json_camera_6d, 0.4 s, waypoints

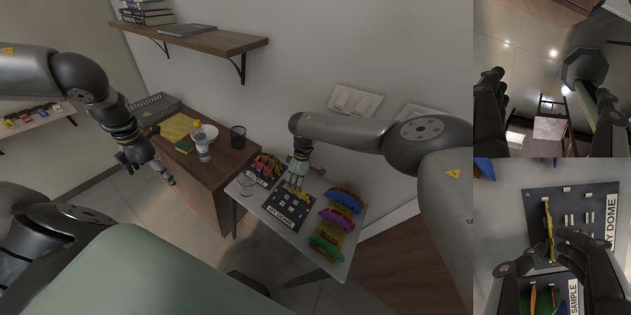R 261 118 689, 8 82 57, -66 47 -58, 12, tips 0 -16 145, 23 14 146, 0 14 146, -23 14 146. L -270 51 509, 0 68 73, 91 30 -28, 126, tips 0 76 145, 23 -74 147, 0 -74 147, -23 -74 147. Base. Camera 1462, 0 -68 -74
{"right": {"position": [0.261, 0.118, 0.689], "rotation": [0.744, 0.329, -0.582, -0.664, 0.470, -0.582], "gripper": 0.012, "thumb": [0.000, -0.016, 0.145], "index": [0.023, 0.014, 0.146], "middle": [0.000, 0.014, 0.146], "ring": [-0.023, 0.014, 0.146]}, "left": {"position": [-0.270, 0.051, 0.509], "rotation": [0.406, -0.672, 0.620, 0.914, 0.298, -0.276], "gripper": 0.126, "thumb": [0.000, 0.076, 0.145], "index": [0.023, -0.074, 0.147], "middle": [0.000, -0.074, 0.147], "ring": [-0.023, -0.074, 0.147]}, "base": [0.000, 0.000, 0.000]}

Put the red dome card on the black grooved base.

{"right": {"position": [0.265, 0.094, 0.660], "rotation": [0.743, 0.329, -0.582, -0.664, 0.470, -0.582], "gripper": 0.012, "thumb": [0.000, -0.016, 0.145], "index": [0.023, 0.014, 0.146], "middle": [0.000, 0.014, 0.146], "ring": [-0.023, 0.014, 0.146]}, "left": {"position": [-0.270, 0.051, 0.509], "rotation": [0.406, -0.672, 0.620, 0.914, 0.297, -0.276], "gripper": 0.126, "thumb": [0.000, 0.076, 0.145], "index": [0.023, -0.074, 0.147], "middle": [0.000, -0.074, 0.147], "ring": [-0.023, -0.074, 0.147]}, "base": [0.000, 0.000, 0.000]}
